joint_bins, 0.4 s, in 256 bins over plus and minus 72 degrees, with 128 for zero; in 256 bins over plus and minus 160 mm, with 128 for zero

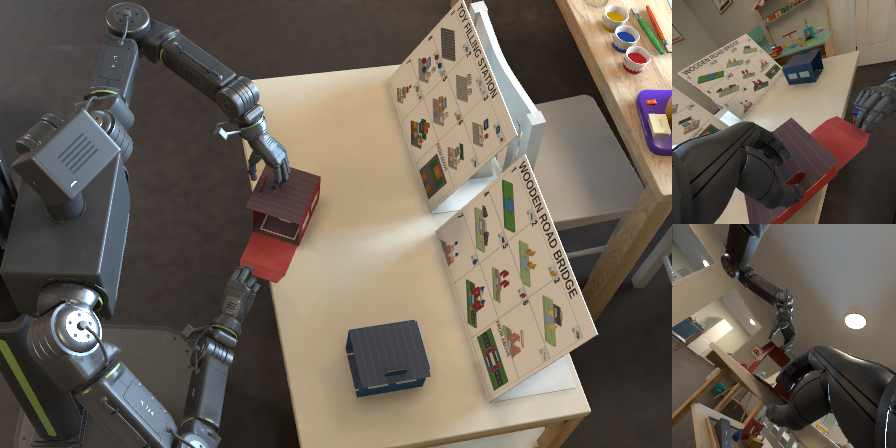R joints 49 36 -105 110 -103 -32 147, 352 89 1, 30 81 -51, 16 49 86, 25, tips 13 21 104, 20 59 105, 5 58 105, -9 34 55, -18 33 50. L joints 110 94 -113 133 90 -52 17, 384 271 117, -14 -19 -97, -90 43 4, 33, tips 13 -16 105, 18 -63 105, 3 -62 105, -11 -63 102, -23 -65 92. Torso joints 600. Base. Camera 437 -871 1680, 6 55 -83, 100 0 7

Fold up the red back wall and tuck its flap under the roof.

123 123 134 127 141 131 111 41 128 132 128 128 123 128 128 122 128 128 128 128 128 128 128 125 128 126 128 125 132 128 66 128 124 128 128 132 128 128 134 128 128 134 128 128 133 128 128 128 128 128
